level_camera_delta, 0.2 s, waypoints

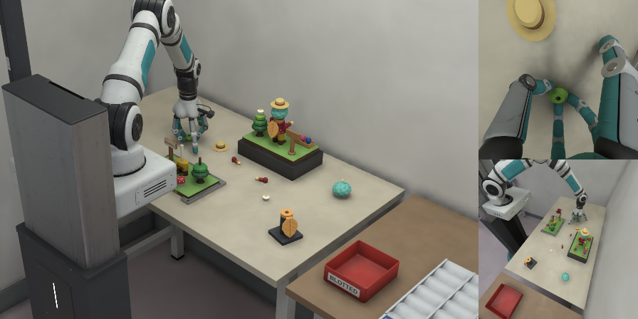R -152 1161 2093, 0 100 0, -100 0 5, 29, tips 0 -23 145, 94 -31 142, 13 18 146, -13 18 146, -95 -31 142. Base. Camera 1176, 1 51 86, 100 -2 0

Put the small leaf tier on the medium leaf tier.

R500486499500500500486t500507497i497501502m495495497r505493497l506502503 B500500500
